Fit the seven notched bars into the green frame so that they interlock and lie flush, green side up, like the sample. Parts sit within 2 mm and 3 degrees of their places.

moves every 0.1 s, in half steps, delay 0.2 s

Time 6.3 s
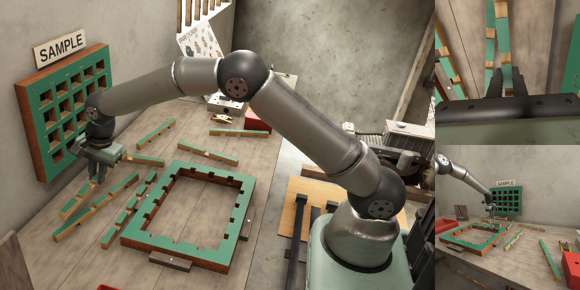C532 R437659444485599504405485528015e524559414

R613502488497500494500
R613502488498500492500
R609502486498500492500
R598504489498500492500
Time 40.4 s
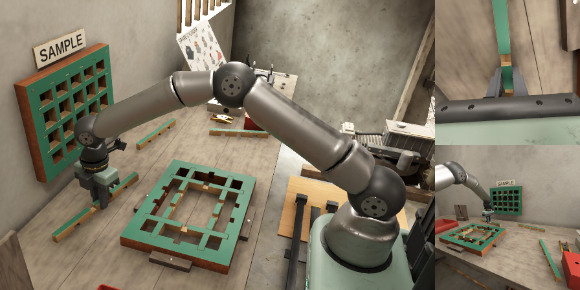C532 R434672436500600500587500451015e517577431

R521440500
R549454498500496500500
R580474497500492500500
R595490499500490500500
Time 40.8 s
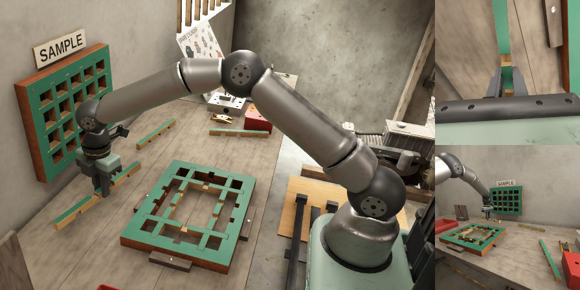C532 R440661436500600500588500452015e523567431

R598496498500490500500
R598500498498490499500
R598500498499490497500
R596500497501490498500
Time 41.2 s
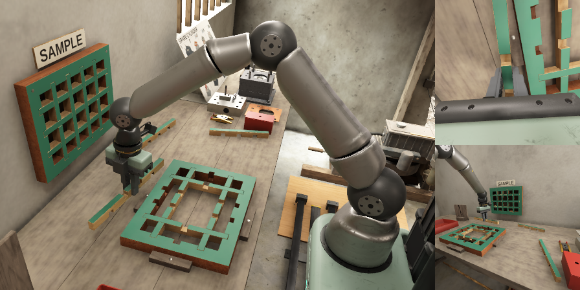C532 R461660436499600500591501459015e538552432

R596498497500488500500
R597500500500490500500
R593502498499490497500
R583504496499490497500
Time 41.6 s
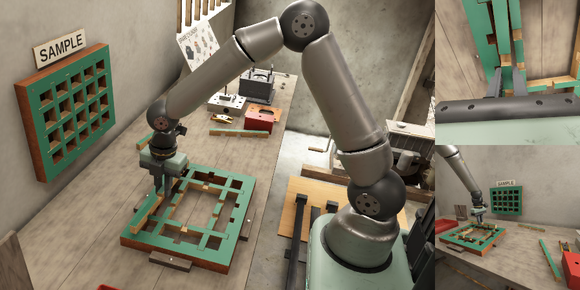C532 R483660435499600500594501466015e551542431

R569508500500494500500
R548514500500496500500
R531516499
R513514501
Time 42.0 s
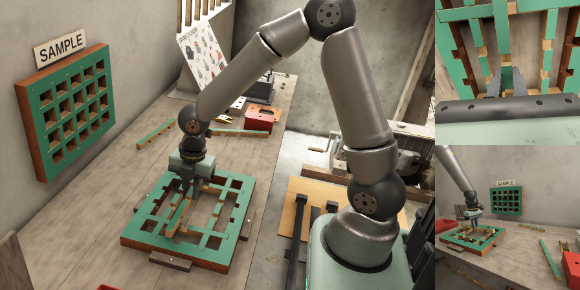C532 R498662435500600500596501472015e559537429

R504508500
R500504500
hold
hold
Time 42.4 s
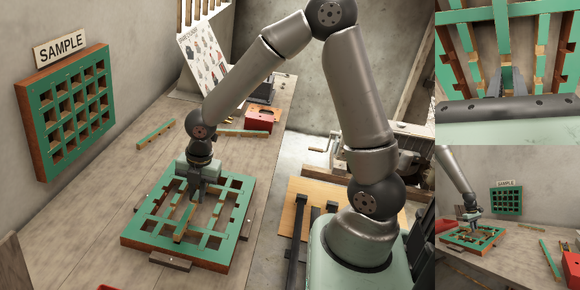C532 R500664435500600500596500472015e559537429

R500500500
R500502500
R500506500
R500508500
R500510500
R500512500
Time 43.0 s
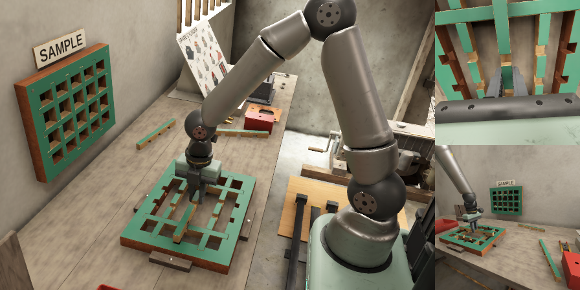C532 R500665435500600500596500472015e558538430

R500512500
R500512500
R500512500
R500514500
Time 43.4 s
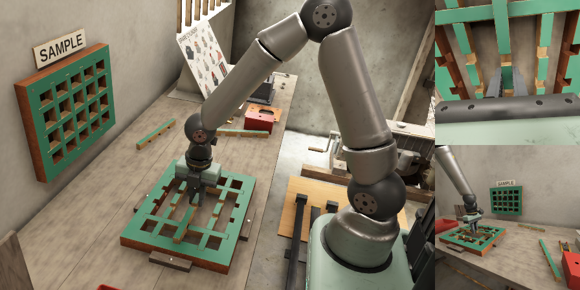C532 R500667435500600501596500472015e557539430

R500514500e494510515
R500516500
R500516500
R500514500
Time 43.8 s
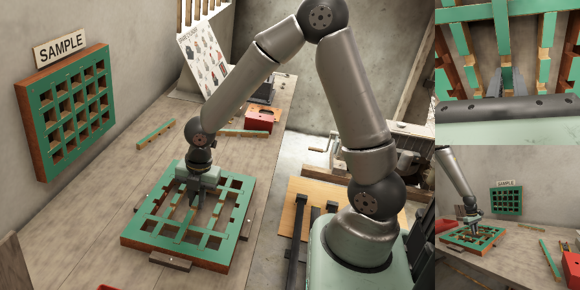C532 R500670435500600500596500472015e556540432

R500514500
R500512500
hold
hold
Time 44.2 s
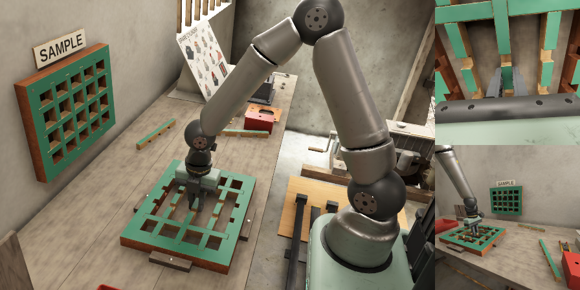C532 R500671435500600500596500472015e555541433

R500506500500500500517
R500504500500500500525
hold
R500496500
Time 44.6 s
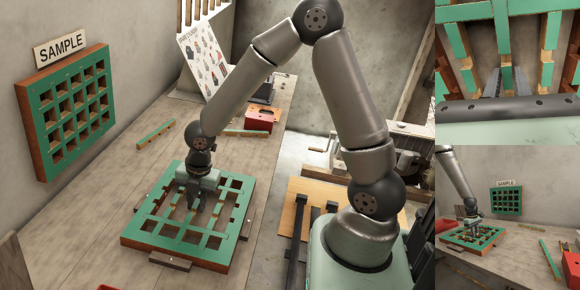C532 R500672435500600500596500472040e554541433

R500482500502500501500
R499462502
R496444511502500504500
R486436529
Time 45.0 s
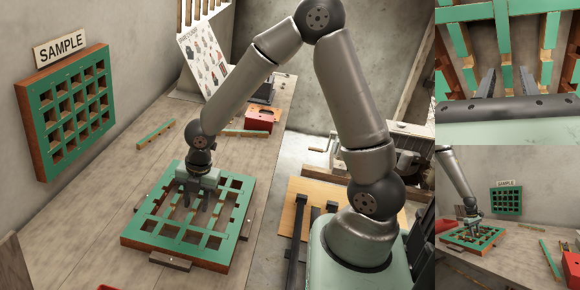C532 R500668435499600501596501472040e557539431

R471454555501502503500
R459478580501506503500
R454494593501506503500
R455498596502506504500
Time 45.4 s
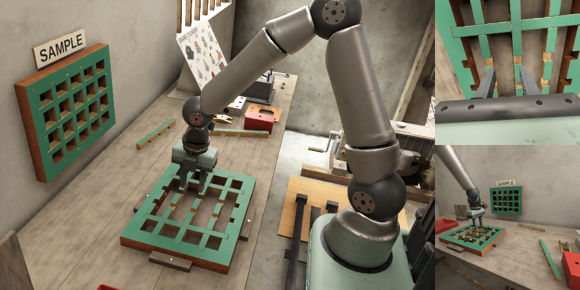C532 R492658449497600502595504470040e561538433

R455502596502508504500
R453502595502508504500
R454500593502506504500
R454500593502506504500
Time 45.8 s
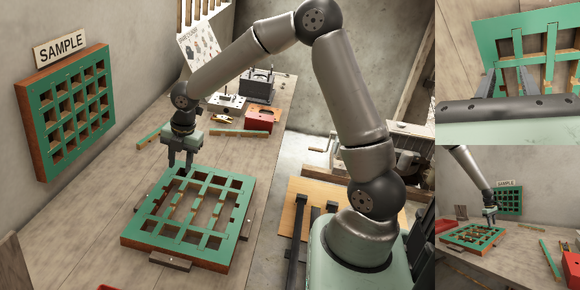C532 R483658467495600503594506465040e556546443

R454500593502506505500
R453500595500506504500
R455500596501508503500
R454502593502508504500
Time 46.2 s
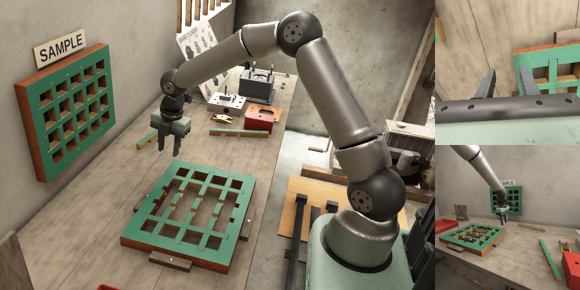C532 R473658488492600504592509461040e550556453

R454500593502506504500
R455500592502506504500
R457504584502506504500
R462506571502506505500
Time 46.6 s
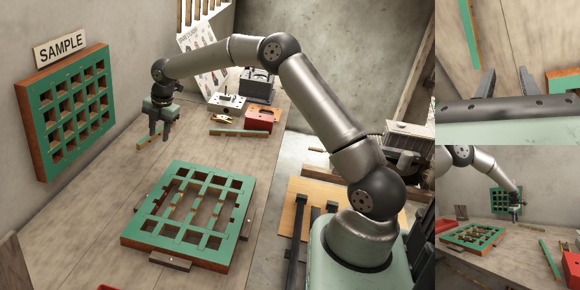C532 R463658509491599505589511457040e542572461

R474508554502504505500
R481510538504502505500
R488510521
R492510509502500504500
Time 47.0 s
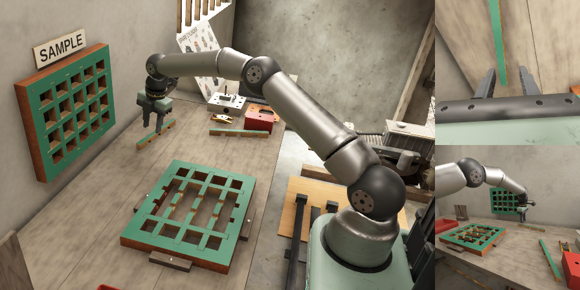C532 R456660521488599506588514454040e536586465

hold
hold
R500500500
hold
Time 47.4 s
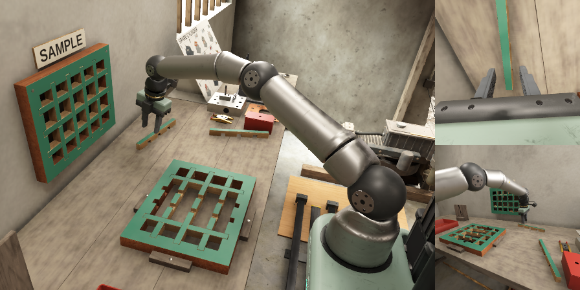C532 R455661522486599507587516454040e536588465

R501504503
R503520511
R505538519
R504546521
R502542517
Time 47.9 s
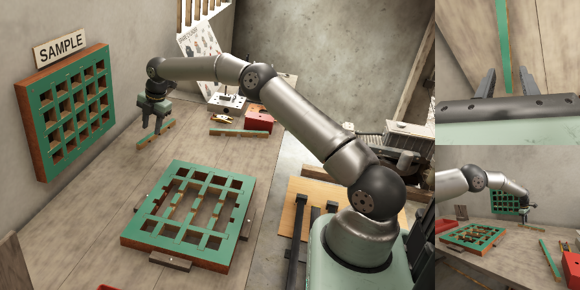C532 R456665524486599507587516454040e536591467

R499530511
R498518503
hold
R500504500
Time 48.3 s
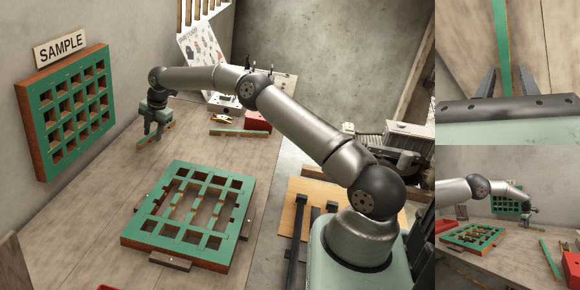C532 R456672527486599507587516454040e534597468

hold
R500500500500500500460
hold
hold
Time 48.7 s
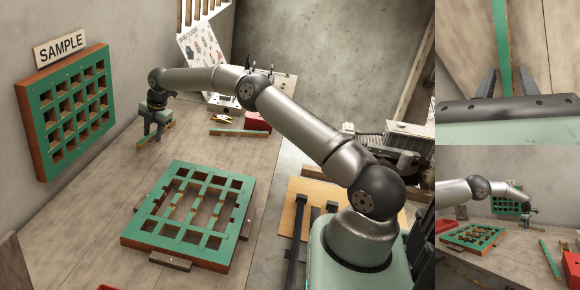C532 R456672527486599507587516454029e534597468

hold
hold
hold
R500482500
R501462498497500501500
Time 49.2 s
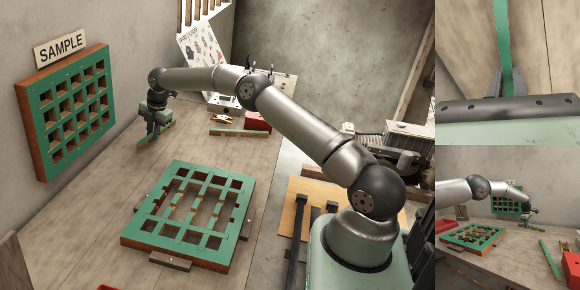C532 R456672527486599507587516454015e534597468

R505442487
R509438473497502501500
R517454445497514501500
R525480424496526500500
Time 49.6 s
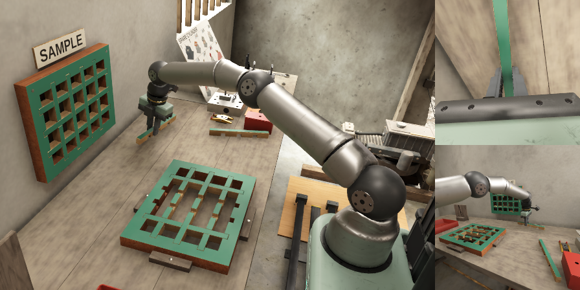C532 R457663525485599506587516454015e537588467

R531494414496532500500
R531500414497536498500
R530500416497536498500
R530500416497536498500
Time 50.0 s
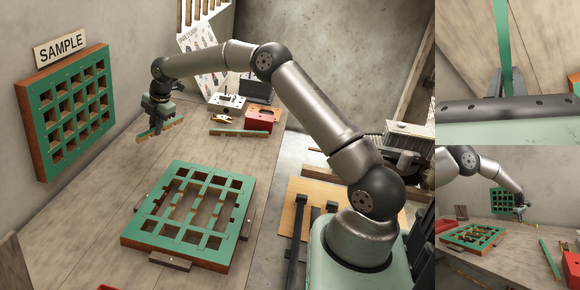C532 R462659509486599507576515437015e543568459

R530500416495536497500
R530500416495536497500
R530500416497536498500
R530500416497536498500
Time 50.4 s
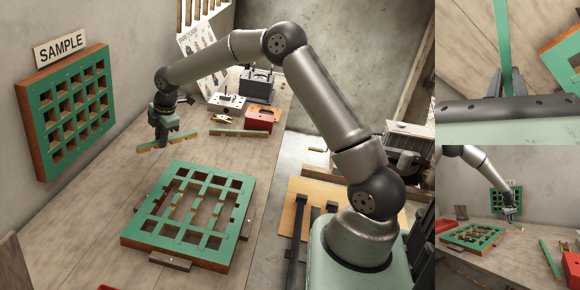C532 R469659490489599507556512418015e545555448

R528500415495536497500
R528500415495536497500e511468456
R530500416497536498500
R530500416497536498500
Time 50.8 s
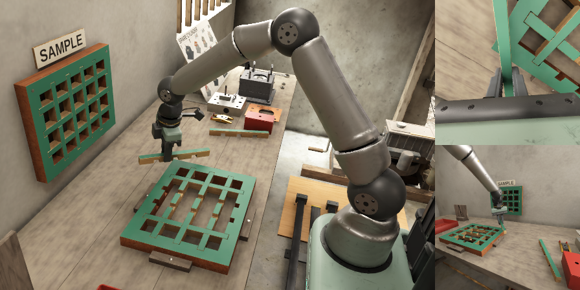C532 R476659471493599507531509405015e547547437

R528500415495536497500
R530500416496536495500
R530500416496536495500
R527500416495536497500
